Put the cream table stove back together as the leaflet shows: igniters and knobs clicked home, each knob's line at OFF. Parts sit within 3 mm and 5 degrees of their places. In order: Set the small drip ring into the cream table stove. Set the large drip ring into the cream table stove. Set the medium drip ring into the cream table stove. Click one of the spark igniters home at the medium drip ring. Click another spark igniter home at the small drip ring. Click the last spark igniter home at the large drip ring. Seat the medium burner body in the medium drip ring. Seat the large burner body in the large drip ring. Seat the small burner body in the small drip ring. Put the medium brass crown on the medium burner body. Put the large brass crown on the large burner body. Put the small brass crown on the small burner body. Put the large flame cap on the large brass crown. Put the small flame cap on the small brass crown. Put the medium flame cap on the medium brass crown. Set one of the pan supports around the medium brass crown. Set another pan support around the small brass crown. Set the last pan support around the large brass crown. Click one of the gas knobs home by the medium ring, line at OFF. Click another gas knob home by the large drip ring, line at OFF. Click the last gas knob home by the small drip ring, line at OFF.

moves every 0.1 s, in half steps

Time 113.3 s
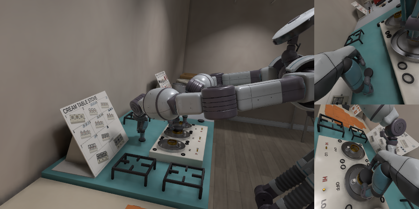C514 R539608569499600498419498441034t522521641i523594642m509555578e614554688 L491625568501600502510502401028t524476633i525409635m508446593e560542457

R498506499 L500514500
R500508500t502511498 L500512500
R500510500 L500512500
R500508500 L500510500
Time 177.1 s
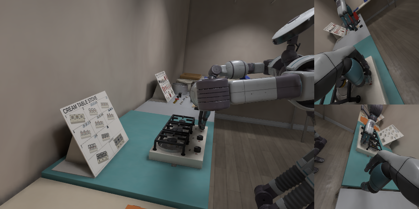C514 R603594687500600501444501417041t521527653i530589655m506589654e724523721 L582612602499600499488499401023t521465653i530421655m506421654e556537466

L501498498
Lt503471491i500520493
L499496497
L501492498t503472491i500519493
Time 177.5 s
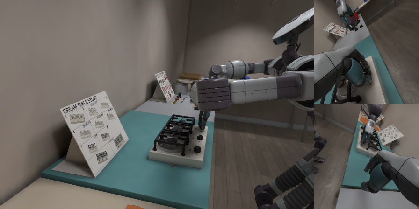C514 R604594687500600501444501417041t521527653i530589655m506589654e724523721 L582611602499600499488499401023t521465653i531421655m506421654e556537466

L501492498t503474492m500509497
Li498517494
L500498500t503475492
Lm501508497
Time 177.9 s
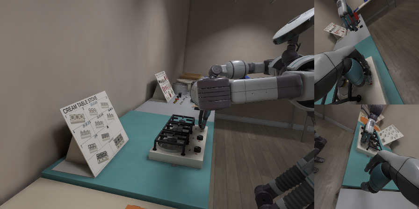C514 R604594686500600501444501417041t521527653i530589655m506589654e724523721 L582610601499600499488499401023t521465653i530421655m505422654e556537465

hold
Lt503474492
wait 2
L500500500498502499500
L501500503498506499500
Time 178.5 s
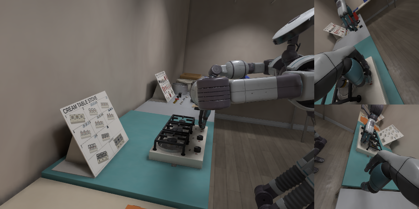C514 R604594686500600501444501417041t521527653i530589655m506589654e724523721 L582610601499600498487498401023t522465653i529421655m506422654e556536466

L499502504500508500500
L499506502
L500508500500502500500
L501508498
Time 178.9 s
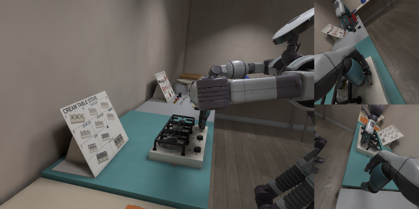C514 R604594686500600501444501417041t521527653i530589655m506589654e724523721 L582611602499600499484498401023t522465653i529421655m506422654e556537467

L500508500
L500508500
L500506500
hold
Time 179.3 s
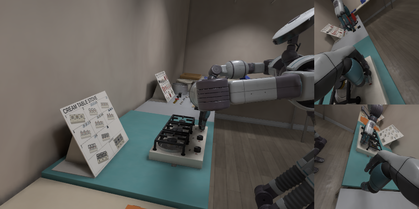C514 R604594686500600501444501417041t521527653i530589655m506589654e724523721 L582613602499600499484498401023t522465653i529421655m506422654e556538467

L500502500
hold
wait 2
Lt501484496i500511497m500505498
Lt500497500i500502500m500501500
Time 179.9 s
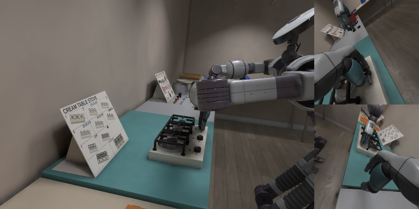C514 R604594686500600501444501417041t521527653i530589655m506589654e724523721 L582613602499600499484498401023t521465653i530421655m505422654e556538467

Lt500501500i500499500m500499500
hold
Li500499500m500499500
Lt500500499i500499500m500499500
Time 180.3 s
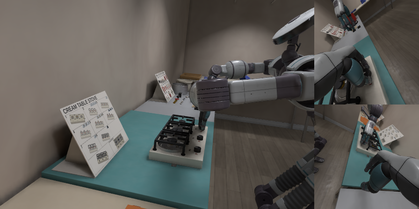C514 R604594686500600501444501417041t521527653i530589655m506589654e724523721 L582613602499600499484498401028t521468654i530419655m505420654e556538467

Lt500503500i500496500m500496500
Lt500505500i500493500m500493500
Li500494499
Lt500501500i500497500
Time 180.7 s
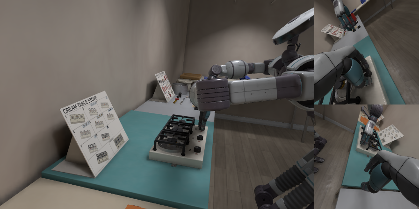C514 R604594686500600501444501417041t521527653i530589655m506589654e724523721 L582613602499600499484498401038t521472653i530413655m505414654e556538467

hold
Li500501500
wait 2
L500498500
L500496500501500498500
L500494500502500497500
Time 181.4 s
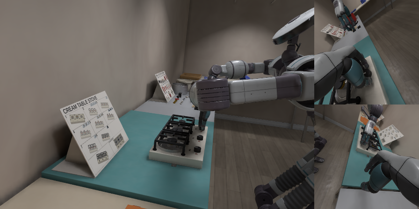C514 R604594686500600501444501417041t521527653i530589655m506589654e724523721 L582612602499600499484499401037t521471653i530414654m505413654e556538467

L500494500502500497500
L500496500502500497500
hold
hold
